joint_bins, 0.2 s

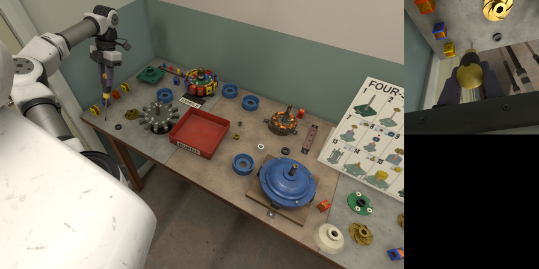R joints -77 109 102 68 72 111 11, 608 423 955, -41 -1 -91, 0 -100 1, 30. Torso joints 574. Base. Camera 199 -266 1499, 54 34 -77, 53 -85 -1

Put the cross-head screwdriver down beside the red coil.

130 125 126 125 129 120 127 60 128 128 128 128
